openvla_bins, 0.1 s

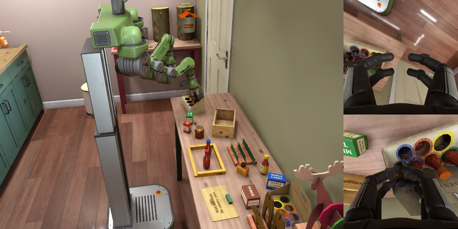R 167 -114 1991, 26 82 50, -3 -52 86, 0, tips 18 -7 144, 18 5 143, -18 17 146, -18 -16 147. L -16 -285 2100, 4 85 52, -54 -42 73, 26, tips 19 21 131, 18 -21 130, -18 -22 130, -18 22 131. Base. Camera 1879, -4 -85 -52

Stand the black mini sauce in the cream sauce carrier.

128 128 128 128 128 128 6 128 126 129 128 132 129 128 132 130 128 124 130 128 128 128 128 128 128 54 128 128 128 128 128 128 128 128 128 128 128 128 128 128 128
